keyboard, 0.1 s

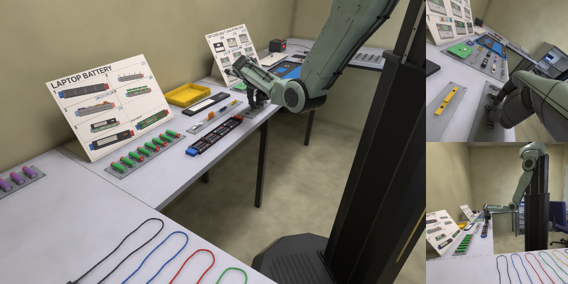R 190 546 1191, 1 99 12, 74 -8 67, 3, tips 19 40 148, 21 73 150, 8 52 89, -13 48 79. Base. Camera 1334, -1 54 84, 100 2 0

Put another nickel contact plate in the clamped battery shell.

> x3 thumb 0 2 0 index 0 -2 0
